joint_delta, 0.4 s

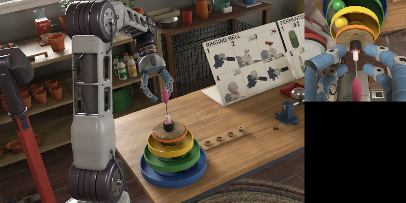R joints -23 15 102 -18 94 62, 680 78 250, -32 -48 -82, 82 -57 0, 27, tips 18 -21 147, 18 22 146, -18 21 146, -18 -21 147. Torso joints 351. Base. Camera -135 -679 835, 63 62 -48, 65 -75 -12

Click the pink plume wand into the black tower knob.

done
